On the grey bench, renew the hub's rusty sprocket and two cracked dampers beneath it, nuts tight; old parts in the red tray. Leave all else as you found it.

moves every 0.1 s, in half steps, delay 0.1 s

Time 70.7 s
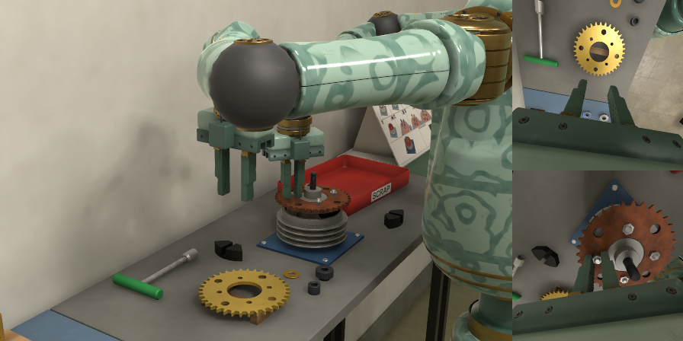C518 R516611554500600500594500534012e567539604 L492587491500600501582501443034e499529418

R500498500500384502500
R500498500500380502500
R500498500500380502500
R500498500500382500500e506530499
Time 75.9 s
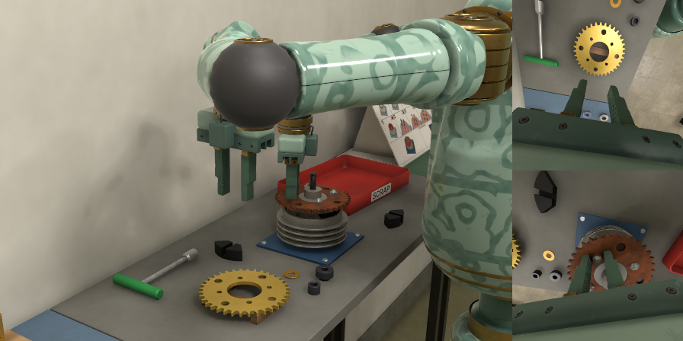C518 R517611554499600501527500596021e569545604 L492587491500600501582501443034e499529418

R500498500500618500500
R500498500498618500500
R500498500498594500488
R502498498500546500500
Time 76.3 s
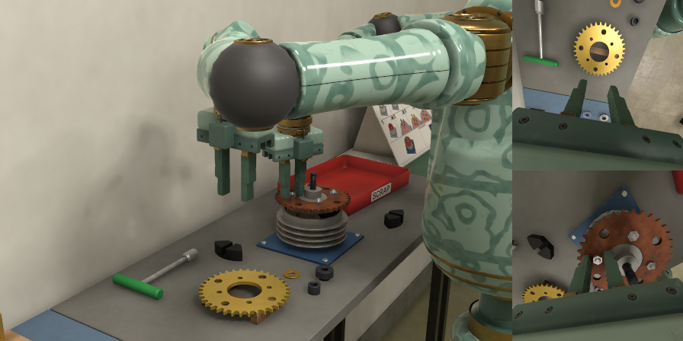C518 R516611555499600500590501543021e568539604 L492587491500600501582501443034e499529418

R502500498500512500500
hold
R502500498500474500500
R502500500500428500497
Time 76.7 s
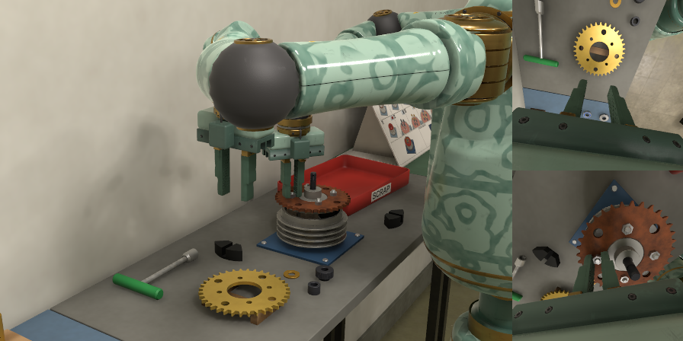C518 R516611555499600500594501534012e567538604 L492587491500600501582501443034e499529418

R502500500500392500505e508530503
R502500500500382500500
R500500500500380500500
R500500500500380500500
